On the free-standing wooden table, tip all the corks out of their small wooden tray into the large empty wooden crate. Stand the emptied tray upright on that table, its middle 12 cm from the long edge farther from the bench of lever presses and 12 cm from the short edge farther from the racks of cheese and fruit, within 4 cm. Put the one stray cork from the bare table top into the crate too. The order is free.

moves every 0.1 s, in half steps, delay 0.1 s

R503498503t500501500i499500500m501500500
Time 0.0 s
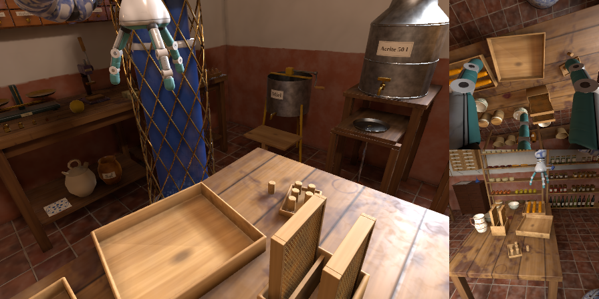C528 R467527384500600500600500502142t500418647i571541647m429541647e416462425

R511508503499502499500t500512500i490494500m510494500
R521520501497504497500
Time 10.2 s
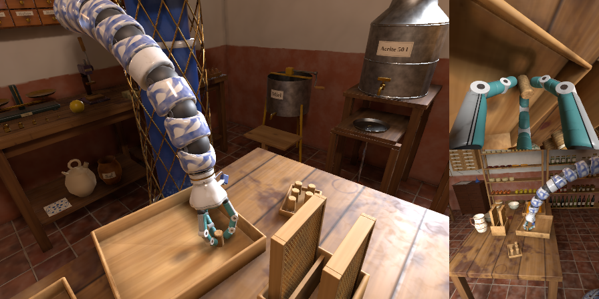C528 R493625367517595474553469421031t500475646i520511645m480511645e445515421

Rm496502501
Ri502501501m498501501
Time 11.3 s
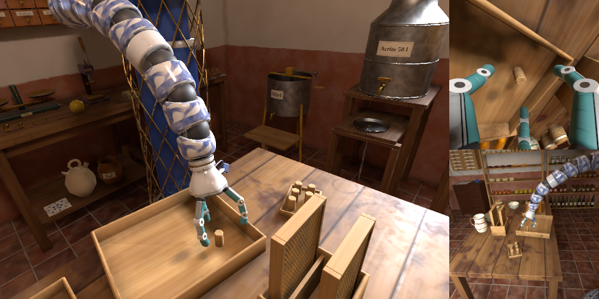C528 R494616367518595474553468421108t500437647i553531648m447531648e445506422

R579458553496484496500t500493499i505503499
R595480563496482493500
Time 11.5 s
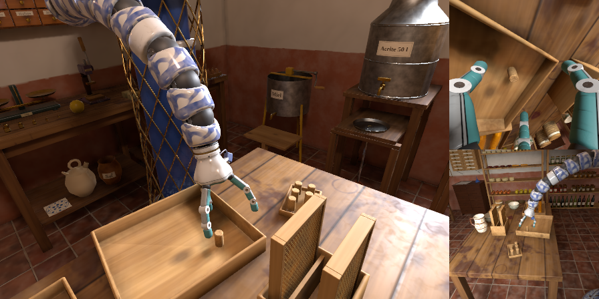C528 R499608370519594473556467424137t500424647i566538647m433538647e447501424

R605492567494480492500t500498500
R608496570494478492500t500501500
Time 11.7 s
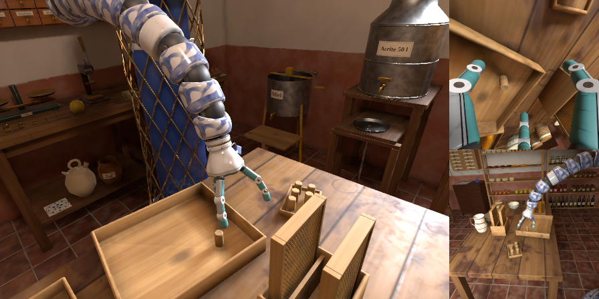C528 R508607376523594473559465427140t500421647i567539647m433539646e450500428

R608498570493478493500t500501500
R608498570493478493500
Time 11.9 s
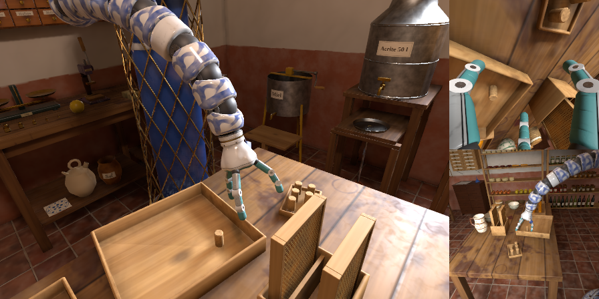C528 R518607381526593473563462432140t500422647i567539647m433539646e454501431

R606498568493480493500
R606496568494480492500
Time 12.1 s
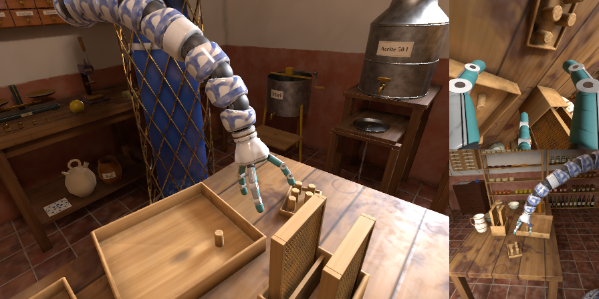C528 R527607387530591473566459437139t500422647i567539647m433539646e459503435

R605496570493480490500
R603498568493478490500
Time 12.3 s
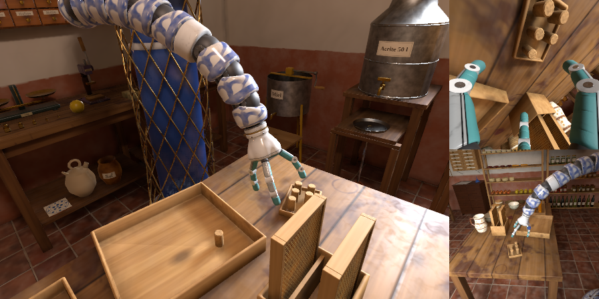C528 R534606391533591473568458441139t500422647i567539647m433539646e464505439

R599498567493480493500
R591498559493482493500
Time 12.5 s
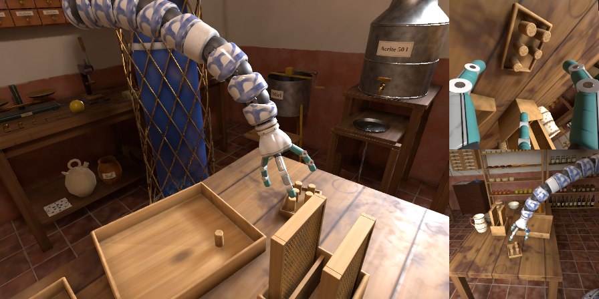C528 R546606398537589473571454447140t500422647i567539647m433539646e468507442

R570496545494486494500
R549498533496490496500
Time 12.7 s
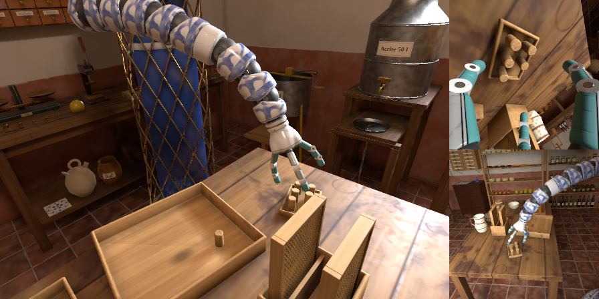C528 R554606403540588474573452452140t500422647i567539647m433539646e472510446

R527498521
hold
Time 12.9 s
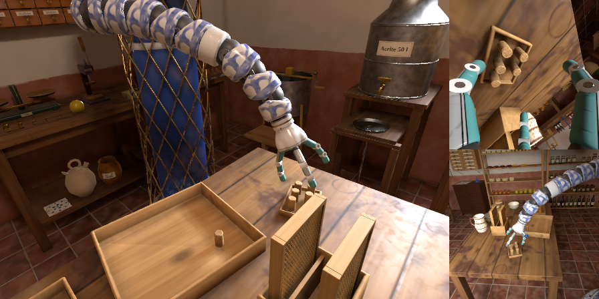C528 R558606406542587474574451455140t500422647i567539647m433539646e475512448

hold
hold
